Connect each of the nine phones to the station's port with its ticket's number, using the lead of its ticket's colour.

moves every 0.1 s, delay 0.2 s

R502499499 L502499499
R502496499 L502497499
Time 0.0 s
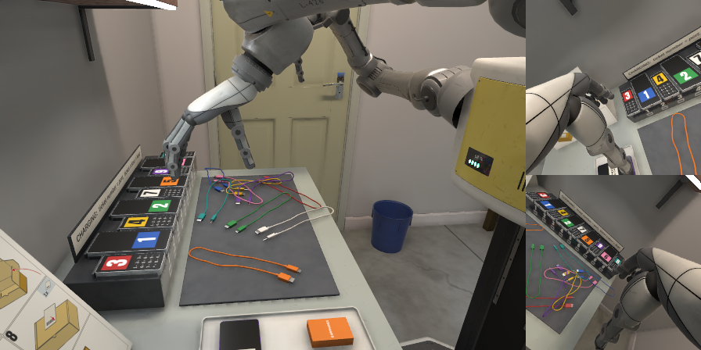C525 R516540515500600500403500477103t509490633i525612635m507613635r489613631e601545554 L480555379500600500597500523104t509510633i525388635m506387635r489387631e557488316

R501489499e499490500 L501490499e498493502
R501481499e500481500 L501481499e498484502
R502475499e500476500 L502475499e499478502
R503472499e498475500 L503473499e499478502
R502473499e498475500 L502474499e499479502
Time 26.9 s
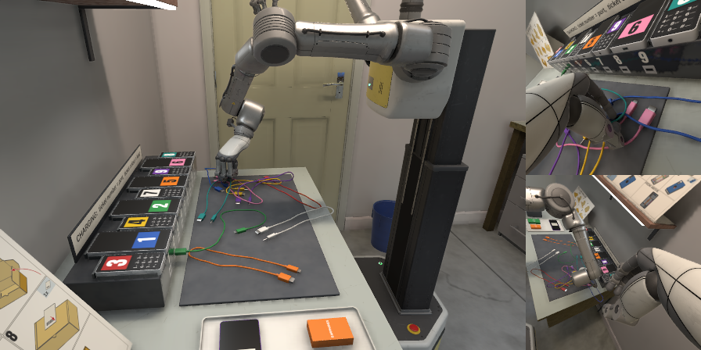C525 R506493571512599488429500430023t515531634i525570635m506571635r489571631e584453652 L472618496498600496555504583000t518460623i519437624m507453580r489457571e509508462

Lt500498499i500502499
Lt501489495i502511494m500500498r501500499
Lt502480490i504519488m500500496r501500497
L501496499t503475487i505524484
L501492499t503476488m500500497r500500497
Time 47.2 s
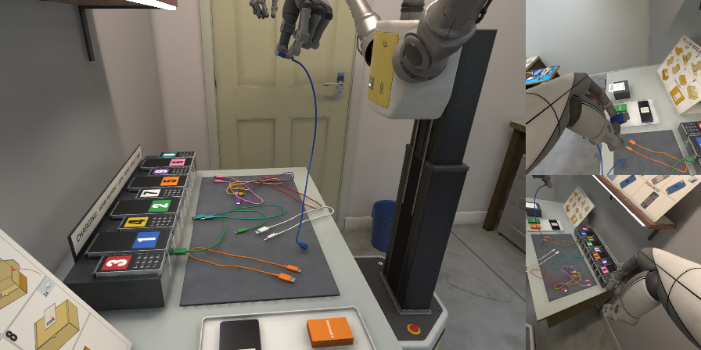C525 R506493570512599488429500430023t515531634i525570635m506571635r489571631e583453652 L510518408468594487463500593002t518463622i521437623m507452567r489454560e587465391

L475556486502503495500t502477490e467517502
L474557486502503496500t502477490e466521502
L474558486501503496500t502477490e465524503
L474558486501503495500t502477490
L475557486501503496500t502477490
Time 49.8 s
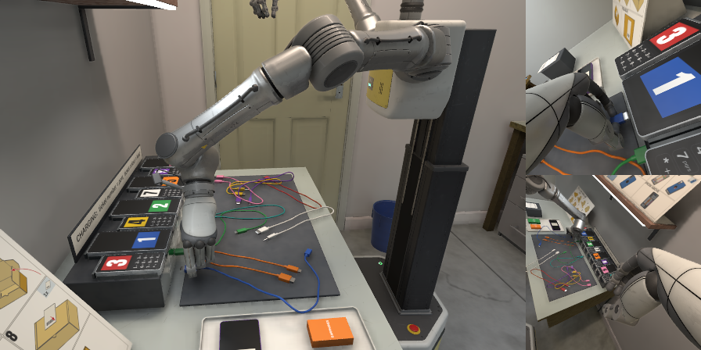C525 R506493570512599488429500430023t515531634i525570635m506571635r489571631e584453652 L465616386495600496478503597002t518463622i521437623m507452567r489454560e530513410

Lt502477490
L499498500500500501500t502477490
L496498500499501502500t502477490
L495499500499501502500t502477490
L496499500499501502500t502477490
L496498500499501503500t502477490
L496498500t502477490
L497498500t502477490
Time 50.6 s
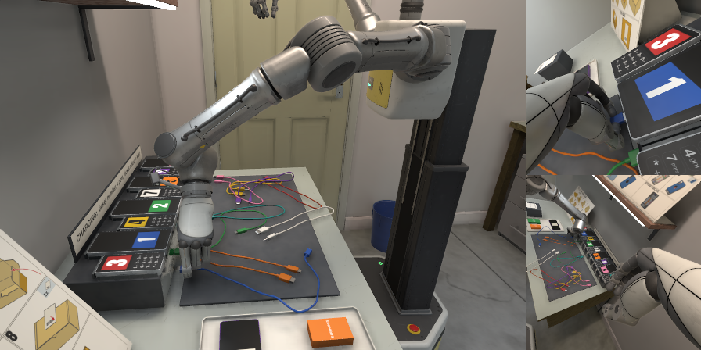C525 R506493570512599488429500430023t515531634i525570635m506571635r489571631e584453652 L463616386492600495479503598002t518463622i521437623m507452567r489454560e530514410

L498499500t502477490
L498499500t502477490
L498499500t502477490
L498499500t502477490
L498498501t502477490
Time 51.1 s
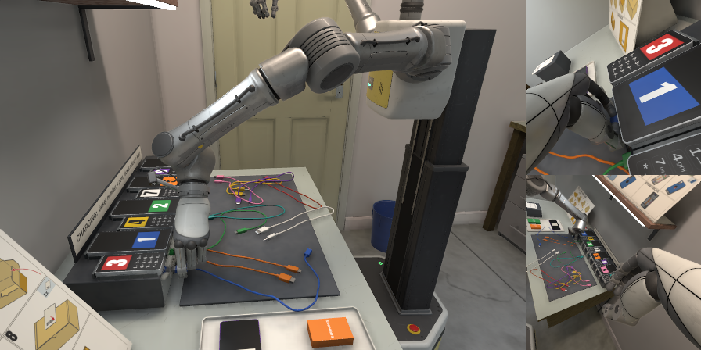C525 R506493570512599488429500430023t515531634i525570635m506571635r489571631e584453652 L460616385491599495479503598002t518463622i521437623m507452567r489454560e529514411

L497498501t502477490
L495498500t502477490
L494499500t502477490
L494499501t502477490
L501499501t502477490
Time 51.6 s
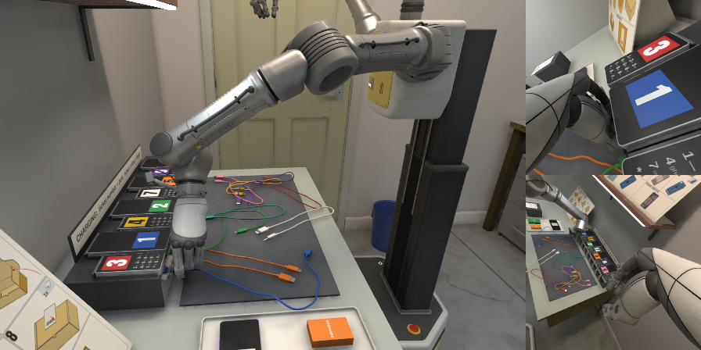C525 R507493570512599488429500430023t515531634i525570635m506571635r489571631e584453652 L459616385491599495479503598002t518463622i521437623m507452567r489454560e529515412

Lt502477490i503522487
Lt502478490
Lt502477490
Lt502477490
Lt502477490
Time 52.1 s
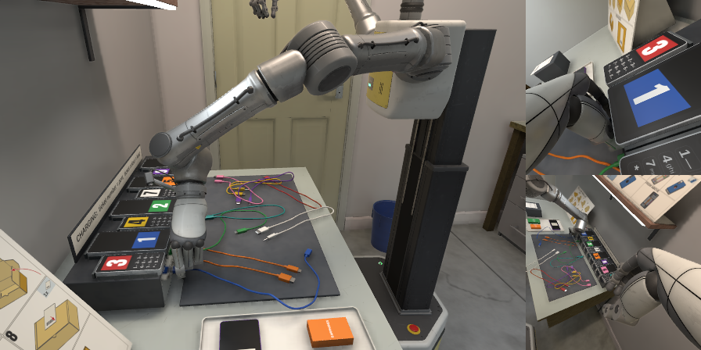C525 R506493570512599488429500430023t515531634i525570635m506571635r489571631e583453652 L459617385491599495479503598003t517463622i519437623m507452567r489454560e528515412

Lt502477490
L499499500t502477490
L498498500t502477490
L496498500t502477490
L495499500t502477490
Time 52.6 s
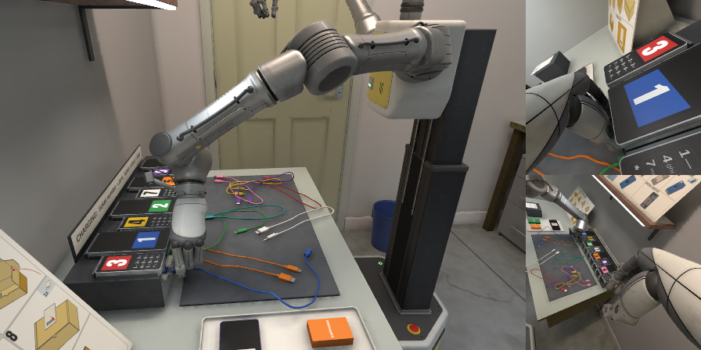C525 R506493570512599488429500430023t515531634i525570635m506571635r489571631e584453652 L459616385491599495479503598003t517463622i519437623m507452567r489454560e528516412

L494499500t502477490
L493499500t502477490
L494499500t502477490
Lt501477490
Lt501477490
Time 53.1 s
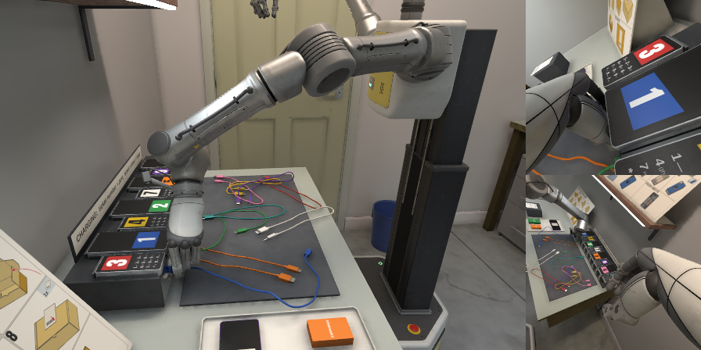C525 R506493570512599488429500430023t515531634i525570635m506571635r489571631e583453652 L458616385491599495479503598003t517463622i519437623m507452567r489454560e528517413

Lt501477490
Lt501481492i504518490
L499499501t500493498i501507497
L500499501t500501500i500500501
L500499501i500499500
Lt500501500
L501499501t500501500i500500499
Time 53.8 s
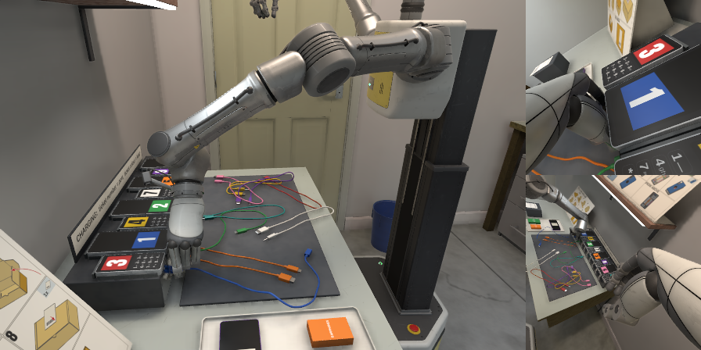C525 R506493570512599488429500430023t515531634i525570635m506571635r489571631e583453652 L458616385491599495479503598004t517464622i519436624m507452567r489454560e528516413

Lt500503500i500498499
Lt499506500i499495500m500501503r500501503
Lt499504500i499494500m500502507r500502506
Li500497500m500501509r500503507
Lr500502507e503507497
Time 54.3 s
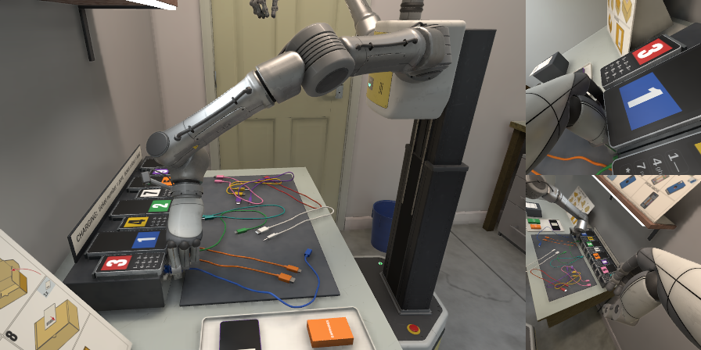C525 R506493570512599488429500430023t515531634i525570635m506571635r489571631e584453652 L457616385491599495479503598009t517467622i518432623m507452568r489454561e528516413

Lm500499505r500501505e506512492
Lm500500504e509517489
Re498499498 Lr500500502e512523486
Le515530483
Le511525489
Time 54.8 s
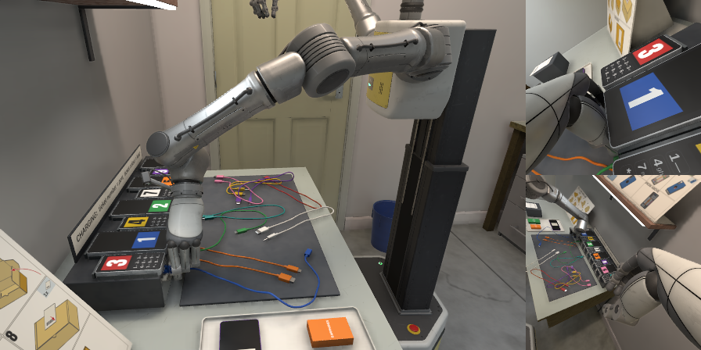C525 R506493570512599488429500430023t515531634i525570635m506571635r489571631e584453652 L457616385491599495479503598012t517469622i518429623m507453579r489457570e528517412

Le507516495
L505490501
L510478502
L520468502500496500500
L530464503500489500500
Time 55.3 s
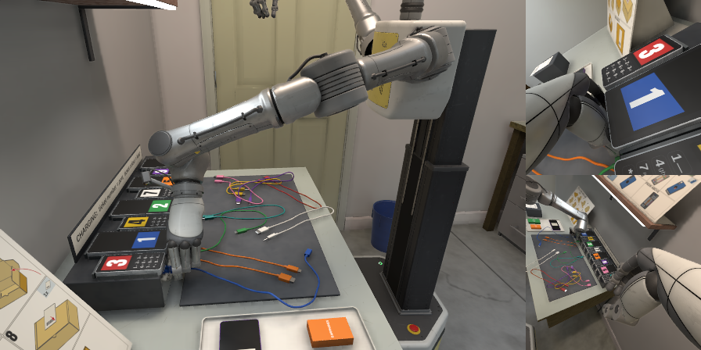C525 R506493570512599488429500430023t515531634i525570635m506571635r489571631e584453652 L458615385491599495479503598012t516469622i518429623m507453580r489457571e535525405

L528469503501479500500
L520477503501470499500
L516486504501465498500
L515491505501463498500
L518494505501463499500
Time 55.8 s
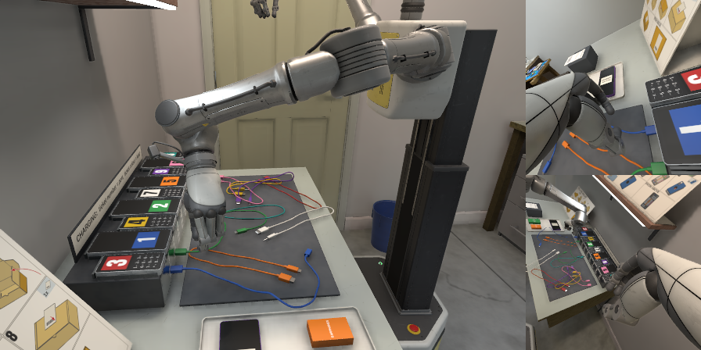C525 R507493570512599488429500430023t515531634i525570635m506571635r489571631e584453652 L470600386492599493453502588012t516469622i518429623m507453580r489457571e540516400

L520495505501463499500
L522497504501463499500
L521499505502464500500
L521500505502464500500
L521499504501463500500
